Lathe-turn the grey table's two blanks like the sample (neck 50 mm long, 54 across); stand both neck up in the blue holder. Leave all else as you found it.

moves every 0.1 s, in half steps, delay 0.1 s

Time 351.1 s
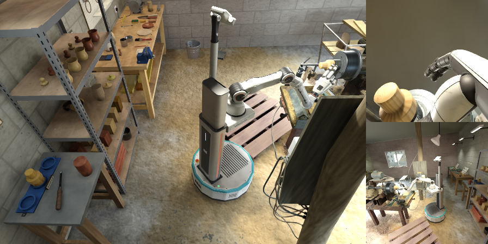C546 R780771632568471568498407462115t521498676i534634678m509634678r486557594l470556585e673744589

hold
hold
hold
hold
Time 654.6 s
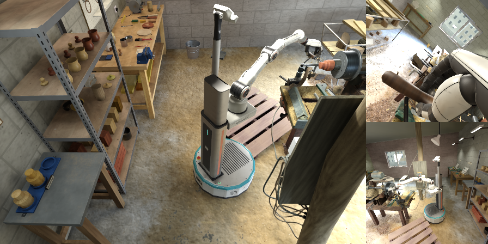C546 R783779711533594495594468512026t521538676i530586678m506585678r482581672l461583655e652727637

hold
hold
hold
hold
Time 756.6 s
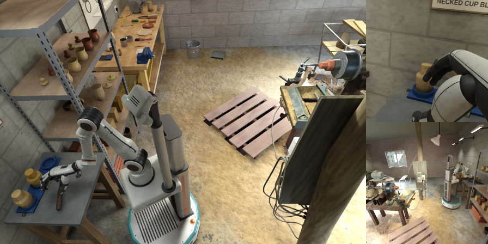C546 R281813415452572450414450511073t521521677i533615678m509617678r486557594l470555585e377690442

R503478485501516520500t500502500i500496500m500495500
R487466484503516523500t500506500r500500498l501501499
R480458483506514526500t500501500r500500499l501501500
R483458480509514527500t500505500i500496500m500497500r500500499l500500499
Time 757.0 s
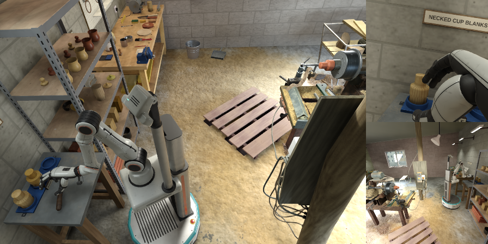C546 R278806412433563460427435521065t521524677i533611678m509610678r486557593l470556584e376690436

R488464477510514524500t500499500i501499500m501500500r500500501l500500501
R495470473512516523500m500501500
R503476474515516521500
R510482475519514520500i500501500
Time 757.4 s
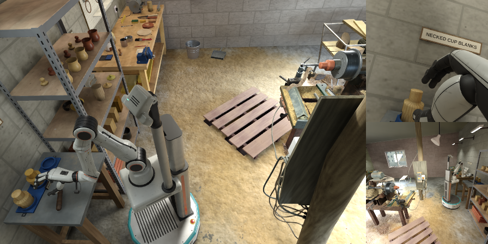C546 R276799408420554475441422522065t521523677i534609678m509610678r486557594l470556585e374692427

R516486474520514517500
R521494476523516515500
R526500480525516514500
R530504485528516511500
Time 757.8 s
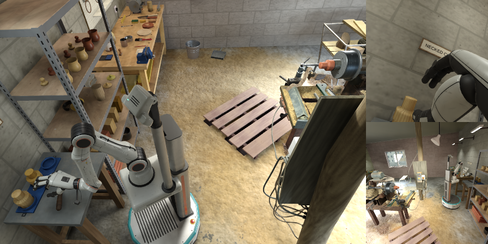C546 R280797404412548494452413513066t521523677i534610678m509610678r486557594l470556585e372695417

R535508489530516510500
R537512493531518509500
R532510493533518508500
R525504492531518509500
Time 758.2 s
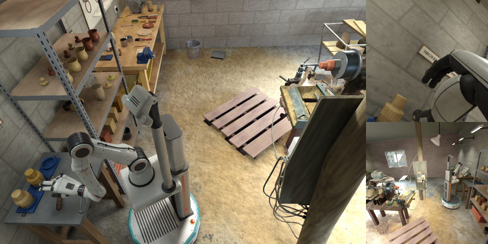C546 R288798404410541516458409498066t521523677i534610678m509610678r486557594l470556585e371699406

R520498490530518510500
R512492487530520510500
R508490485530522510500
R505490484528522511500
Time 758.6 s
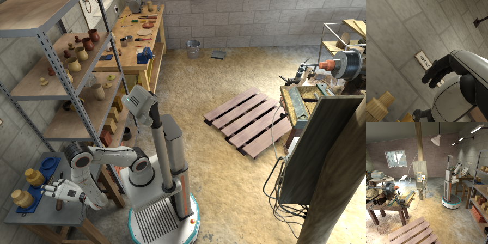C546 R291796402412529537463409483066t521523677i534610678m509610678r486557594l470556585e371704397

R506492486523522511500
R504492489518518509500
R502494495512512505500
hold
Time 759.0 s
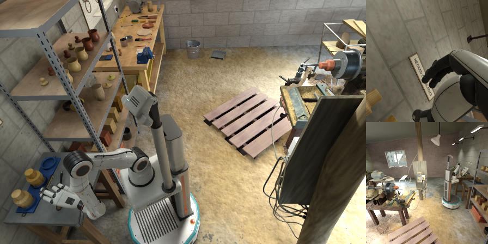C546 R292794400417517552466409475066t521523677i534610678m509610678r486557594l470556585e370709390

R501498502
hold
hold
hold
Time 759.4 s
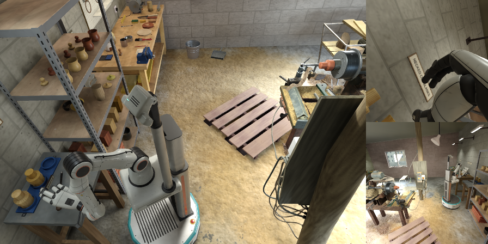C546 R292794400417517553466409475066t521523677i534610678m509610678r486557594l470556585e370709390

hold
R500500504
hold
hold
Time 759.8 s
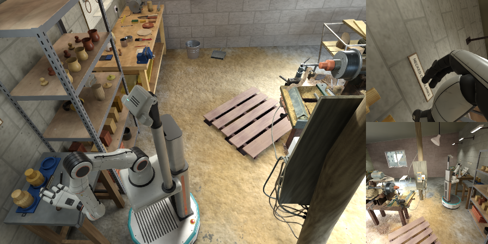C546 R292794401417517552466409475066t521523677i534610678m509610678r486557594l470556585e370709390

hold
hold
B500500501
B498500504
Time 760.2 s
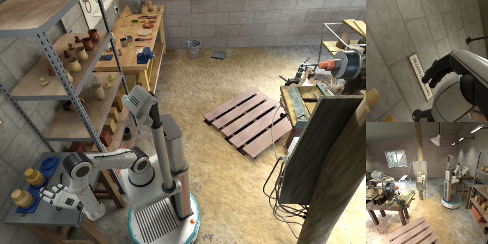C546 R292794400417517552466409475066t521523677i534610678m509610678r486557594l470556585e370709390

B495501509
B491501514
B488501519
B485501525
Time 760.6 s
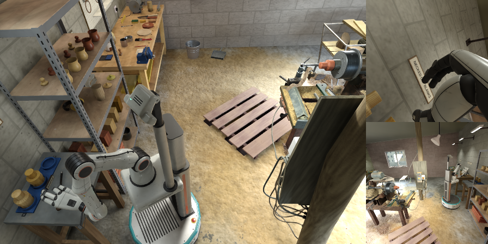C546 R297794396414517549467409474066t521523677i534610678m509610678r486557594l470556585e376709389

B483502530
B480502535
B477502540
B473501545
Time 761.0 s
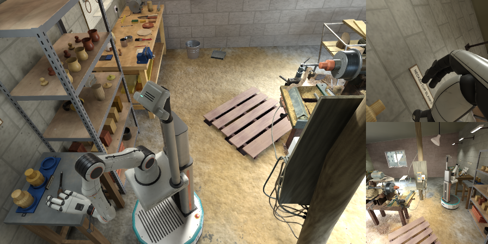C546 R310795386410517540470409470066t521523677i534610678m509610678r486557594l470556585e390709387

B471502550
B469502553
B466502558
B464502561
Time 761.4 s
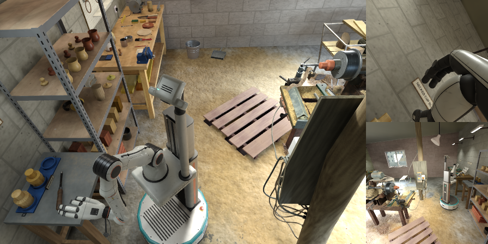C546 R334795372405517525475409466066t521523677i534610678m509610678r486557594l470556585e412709387

B463502564
B460502569
B459502571
B457502574
